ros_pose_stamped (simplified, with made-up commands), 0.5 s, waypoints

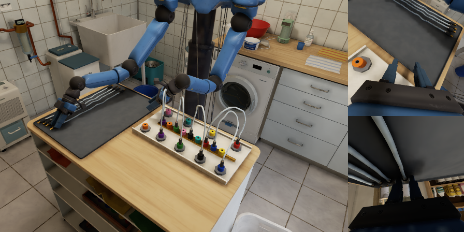R 703 -613 23, 64 -31 -71, 43 90 -1, 21. L 494 -193 73, 4 -70 -71, -100 -6 0, 44. Base. Camera 1554 90 820, -79 -12 -60, -18 98 5
right_pose: {position: {x: 0.7031, y: -0.6131, z: 0.0233}, orientation: {x: 0.203, y: 0.902, z: -0.086, w: 0.372}}
right_gripper: {position: 0.0211}
left_pose: {position: {x: 0.4939, y: -0.1930, z: 0.0726}, orientation: {x: 0.674, y: -0.633, z: 0.277, w: 0.261}}
left_gripper: {position: 0.0436}
base: {forward: 0.0000, left: 0.0000, turn_left: 0.000}

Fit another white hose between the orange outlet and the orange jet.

right_pose: {position: {x: 0.7030, y: -0.6130, z: 0.0235}, orientation: {x: 0.203, y: 0.902, z: -0.086, w: 0.372}}
right_gripper: {position: 0.0001}
left_pose: {position: {x: 0.4938, y: -0.1929, z: 0.0726}, orientation: {x: 0.674, y: -0.633, z: 0.277, w: 0.261}}
base: {forward: 0.0000, left: 0.0001, turn_left: 0.000}
